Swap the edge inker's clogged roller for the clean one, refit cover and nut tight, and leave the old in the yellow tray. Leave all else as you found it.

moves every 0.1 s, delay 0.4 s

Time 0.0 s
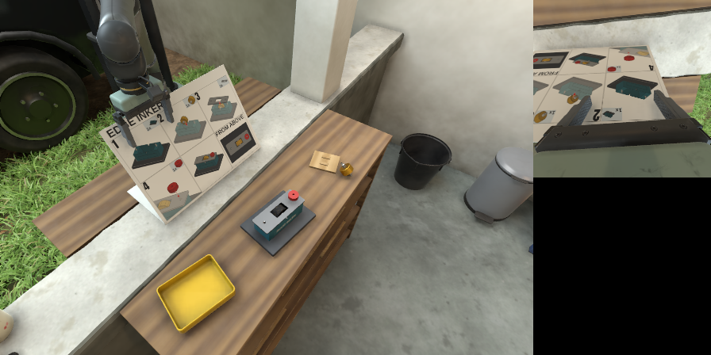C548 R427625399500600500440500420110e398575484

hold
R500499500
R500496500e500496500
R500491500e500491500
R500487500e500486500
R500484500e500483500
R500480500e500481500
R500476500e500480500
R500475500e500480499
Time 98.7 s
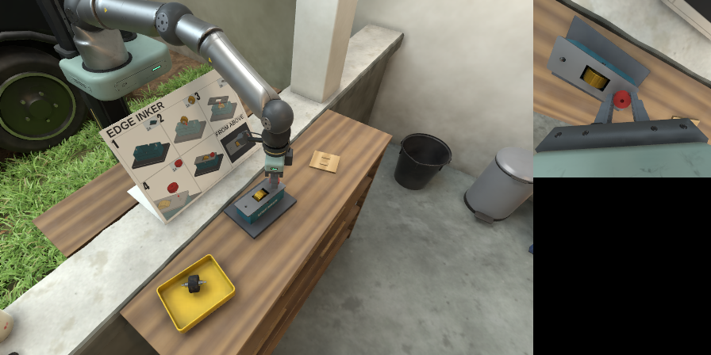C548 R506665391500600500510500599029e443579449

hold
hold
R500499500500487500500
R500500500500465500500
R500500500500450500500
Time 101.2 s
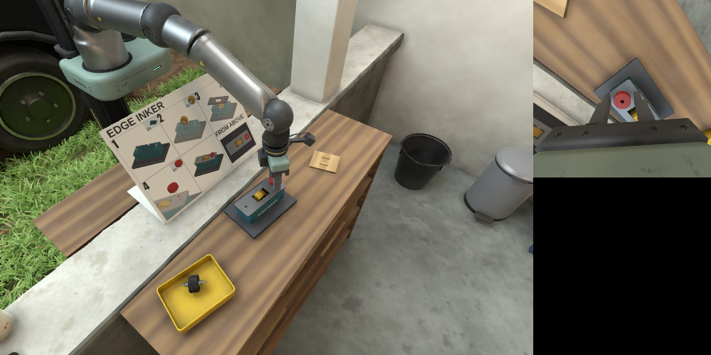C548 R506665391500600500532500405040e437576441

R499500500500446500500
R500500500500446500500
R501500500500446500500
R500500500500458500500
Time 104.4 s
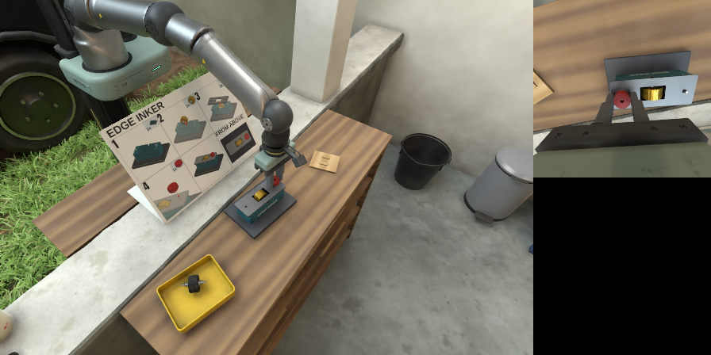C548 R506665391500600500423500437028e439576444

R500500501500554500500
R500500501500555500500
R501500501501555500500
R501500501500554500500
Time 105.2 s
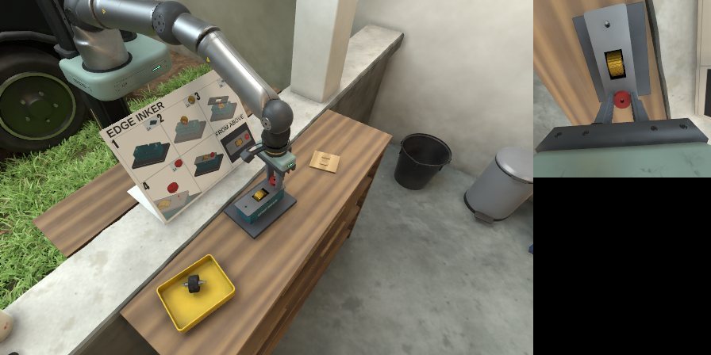C548 R506665391500600500444500583028e442577448

hold
hold
R501500501500499500512
hold
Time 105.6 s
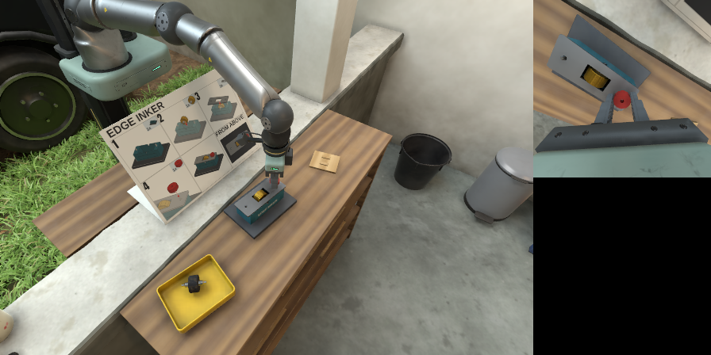C548 R506665391500600500509500600028e443578450

hold
hold
R499500499500496500500
R499500499500477500500
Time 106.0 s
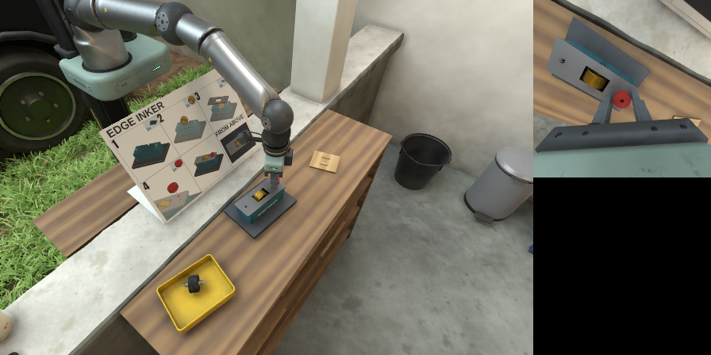C548 R506665391500600500511500599040e443578450

R500500500500456500500e500499500
R500500500500447500500
R500501500500446500500
R500500499500446500500
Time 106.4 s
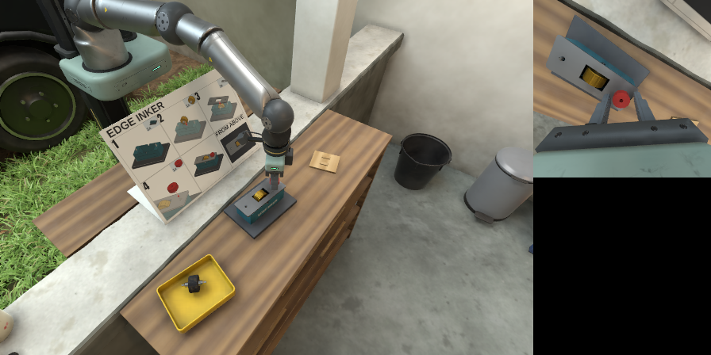C548 R506665391500600500503500600040e443578450

R500500500500446500500
R500500501500446500500
R500500500501446500500
R500499500501445500500
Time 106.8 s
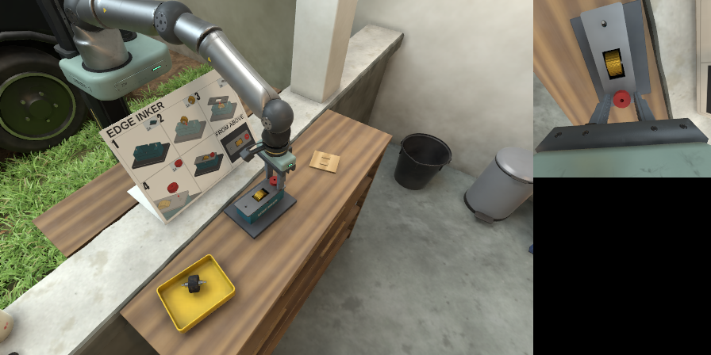C548 R506665391500600500431500572040e443577449

R500500500500446500500
R500500500500446500500
R500500500500445500500
R500500500500446500500
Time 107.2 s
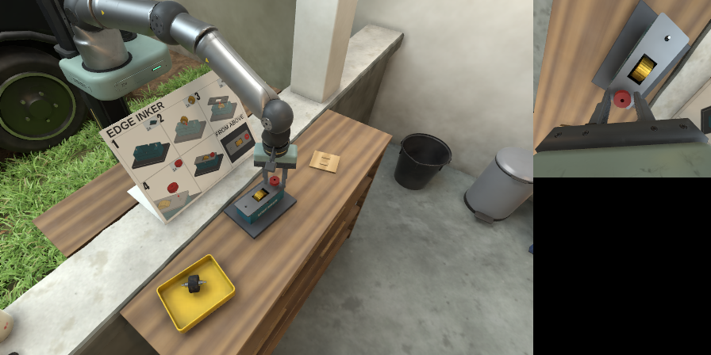C548 R506665391500600500400500498040e441577447

R500500500500446500500
R499500500500446500500
R500500500500445500500
R500500500500446500500
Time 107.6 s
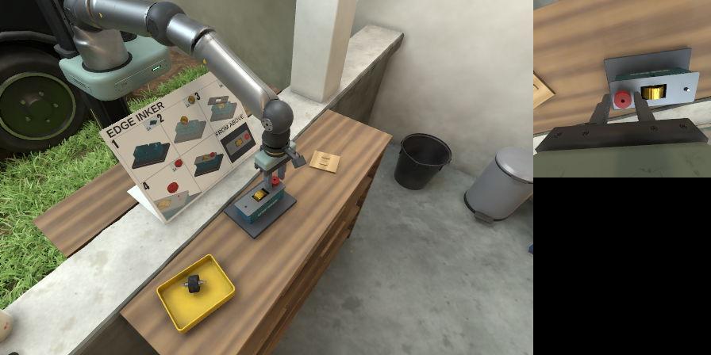C548 R506665391500600500435500424040e440576444

R500501500500446500500
R500500500500446500500
R500500500500446500500
R500500500500445500500
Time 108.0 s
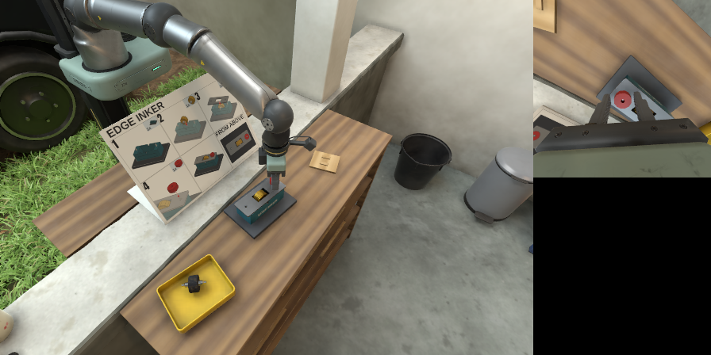C548 R506665391500600500512500401040e438576442

R500500500500445500500
R500500500500446500500
R500500499500446499500
R500500500500446499500
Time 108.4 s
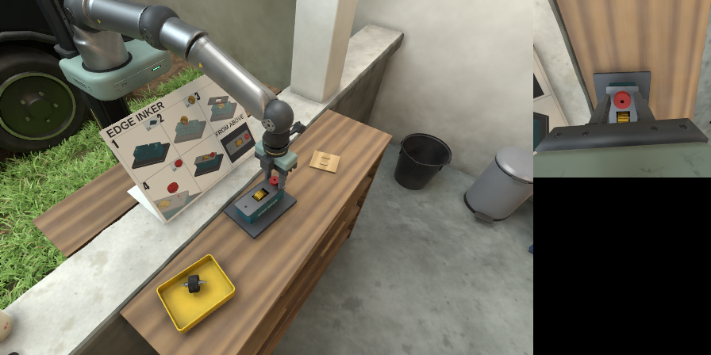C548 R506665391500600500581500442040e436577440

R500500500500450500500
R500500500500469500500
R500500500500489500500
hold
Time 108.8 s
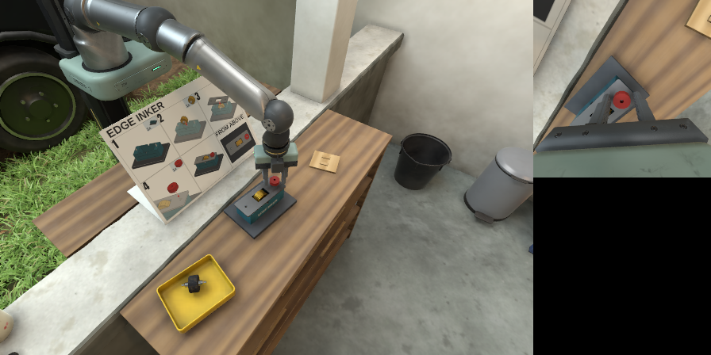C548 R506665391500600500598500521040e435577438

hold
R500500500500500500460
hold
hold
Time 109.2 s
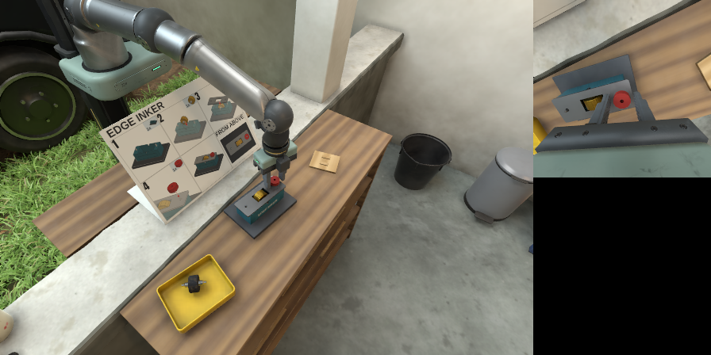C548 R506665391500600500583500556040e434577437

hold
R500500500500504500500
R500500500500524500500
R500501501500544500500
R500500501500553500500
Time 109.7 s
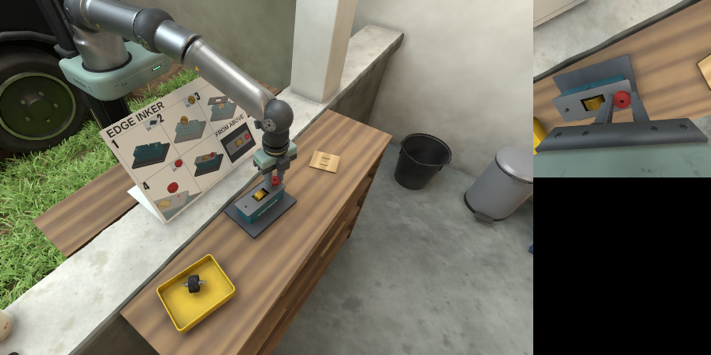C548 R506665391500600500583500557028e434577437

R500500500500554500500
R500500500500554500500
R500500500500554500500
R500501501500555500500
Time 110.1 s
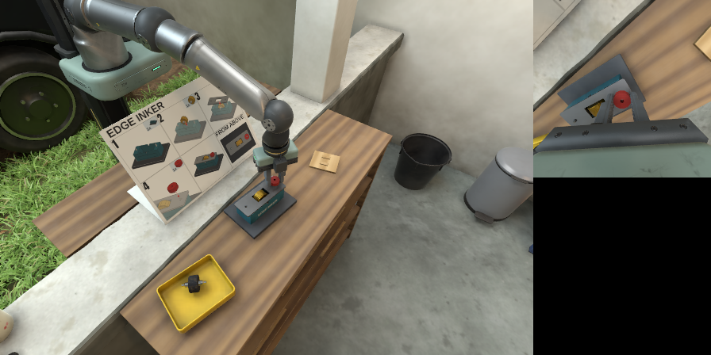C548 R506665391500600500597500525028e434577438

R500501501500555500500
R500500501500554500500
R500500501500554500500
R500500501500554500500
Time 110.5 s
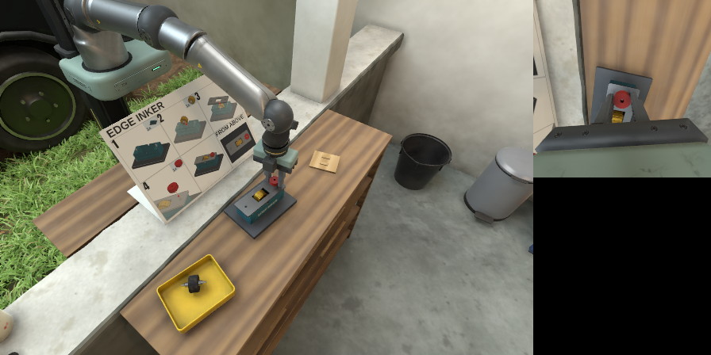C548 R506665391500600500584500445028e436576440

R500500501500555500500
R500501501500555500500
R500501501500554500500
R500500501500554500500
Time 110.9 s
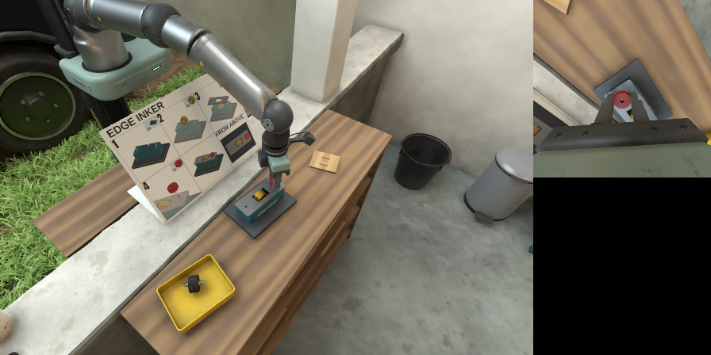C548 R506665391500600500516500401028e437576442

R500500501500554500500
R500500501500554500500
R500500501500555500500
R500501501500555500500
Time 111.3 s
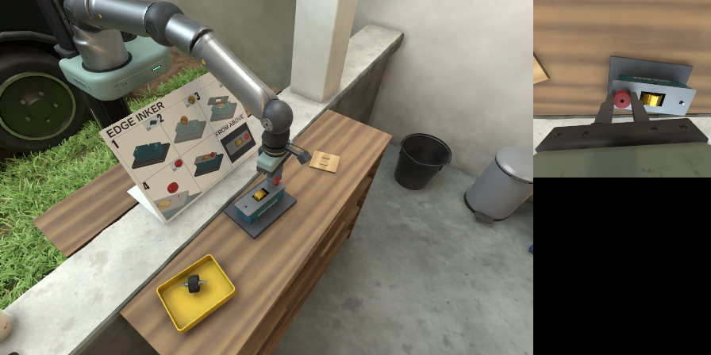C548 R506665391500600500438500422028e439576444

R500501501500554500500
R500500501500554500500
R500500501500555500500
R501500501500555500500
